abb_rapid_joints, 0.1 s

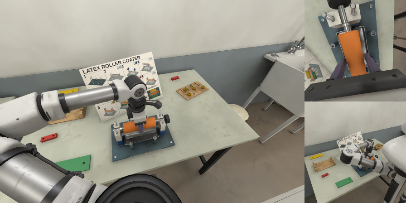R joints -60 106 87 134 76 81 -163, 579 -51 98, 0 0 -100, -100 1 0, 56. Torso joints 606. Base. Head -15 45. Camera 248 -22 580, 68 -19 -71, -27 -96 0
MoveAbsJ [-60.0,106.0,86.7,133.8,76.1,81.3,-162.8], vmax, fine, tool0;
g_MoveTo 56.1;
Set_torso [605.9];
Set_base [0.0,0.0,0.0];
Set_head [-15.4,45.2];

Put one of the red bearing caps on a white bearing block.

MoveAbsJ [-60.2,106.5,85.4,133.6,74.7,81.9,-162.4], vmax, fine, tool0;
g_MoveTo 62.1;
